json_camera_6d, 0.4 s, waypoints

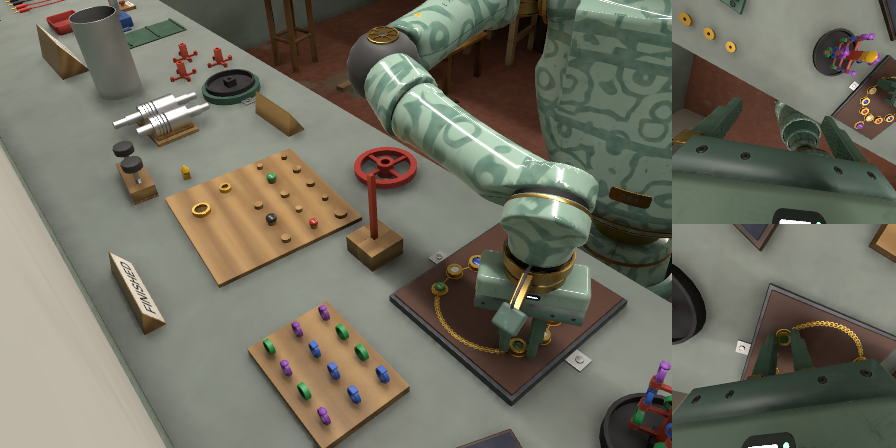R 217 139 657, 8 75 66, -95 -15 29, 19. L 467 51 432, 8 75 66, -82 -33 47, 110. Base. Camera 1450, -8 -75 -66
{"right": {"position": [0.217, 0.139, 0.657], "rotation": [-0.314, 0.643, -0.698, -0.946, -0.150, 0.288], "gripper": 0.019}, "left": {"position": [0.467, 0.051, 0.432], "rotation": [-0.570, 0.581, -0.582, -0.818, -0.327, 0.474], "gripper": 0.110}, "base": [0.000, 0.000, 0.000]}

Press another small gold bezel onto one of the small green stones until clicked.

{"right": {"position": [0.217, 0.148, 0.666], "rotation": [-0.314, 0.648, -0.694, -0.946, -0.150, 0.288], "gripper": 0.000}, "left": {"position": [0.466, 0.052, 0.432], "rotation": [-0.570, 0.581, -0.581, -0.817, -0.327, 0.474], "gripper": 0.110}, "base": [0.000, 0.000, 0.000]}
